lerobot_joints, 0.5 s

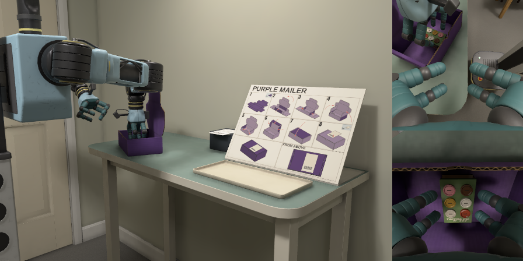R joints 82 -6 -96 64 85 -82 2, 464 98 834, 0 0 -100, 36 93 0, 56, tips 19 -36 118, 19 36 118, -19 36 118, -19 -36 118. L joints 102 94 -115 119 130 -60 13, 372 241 921, 5 -74 -67, -100 -6 0, 30, tips 19 23 109, 19 -23 109, -19 -23 109, -19 23 109. Torso joints 653. Base. Camera -304 -1105 1126, 66 73 -17, 74 -67 0
{"right_j1.pos": 81.7, "right_j2.pos": -5.9, "right_j3.pos": -95.5, "right_j4.pos": 64.2, "right_j5.pos": 84.7, "right_j6.pos": -81.9, "right_j7.pos": 1.8, "right_grip.pos": 50, "right_thumb_x.pos": 18.6, "right_thumb_y.pos": -35.7, "right_thumb_z.pos": 118.0, "right_index_x.pos": 18.6, "right_index_y.pos": 36.2, "right_index_z.pos": 118.3, "right_middle_x.pos": -18.6, "right_middle_y.pos": 35.8, "right_middle_z.pos": 118.4, "right_ring_x.pos": -18.6, "right_ring_y.pos": -35.8, "right_ring_z.pos": 118.2, "left_j1.pos": 101.8, "left_j2.pos": 93.6, "left_j3.pos": -114.8, "left_j4.pos": 119.5, "left_j5.pos": 130.4, "left_j6.pos": -60.3, "left_j7.pos": 12.8, "left_grip.pos": 27, "left_thumb_x.pos": 18.5, "left_thumb_y.pos": 23.0, "left_thumb_z.pos": 109.1, "left_index_x.pos": 18.6, "left_index_y.pos": -23.1, "left_index_z.pos": 109.4, "left_middle_x.pos": -18.6, "left_middle_y.pos": -23.3, "left_middle_z.pos": 109.2, "left_ring_x.pos": -18.6, "left_ring_y.pos": 22.9, "left_ring_z.pos": 108.9, "t1.pos": 652.8, "forward.pos": 0.0, "left.pos": 0.0, "turn_left.pos": 0.0}

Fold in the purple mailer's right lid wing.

{"right_j1.pos": 89.5, "right_j2.pos": 0.0, "right_j3.pos": -89.9, "right_j4.pos": 74.7, "right_j5.pos": 89.6, "right_j6.pos": -89.7, "right_j7.pos": 5.7, "right_grip.pos": 50, "right_thumb_x.pos": 18.6, "right_thumb_y.pos": -36.2, "right_thumb_z.pos": 118.2, "right_index_x.pos": 18.6, "right_index_y.pos": 36.7, "right_index_z.pos": 118.5, "right_middle_x.pos": -18.6, "right_middle_y.pos": 36.3, "right_middle_z.pos": 118.6, "right_ring_x.pos": -18.6, "right_ring_y.pos": -36.0, "right_ring_z.pos": 118.3, "left_j1.pos": 101.9, "left_j2.pos": 93.7, "left_j3.pos": -114.7, "left_j4.pos": 119.6, "left_j5.pos": 130.3, "left_j6.pos": -60.4, "left_j7.pos": 12.9, "left_grip.pos": 27, "left_thumb_x.pos": 18.5, "left_thumb_y.pos": 22.7, "left_thumb_z.pos": 109.3, "left_index_x.pos": 18.6, "left_index_y.pos": -23.0, "left_index_z.pos": 109.0, "left_middle_x.pos": -18.6, "left_middle_y.pos": -23.3, "left_middle_z.pos": 108.8, "left_ring_x.pos": -18.6, "left_ring_y.pos": 22.9, "left_ring_z.pos": 108.8, "t1.pos": 651.9, "forward.pos": 0.0, "left.pos": 0.0, "turn_left.pos": 0.0}
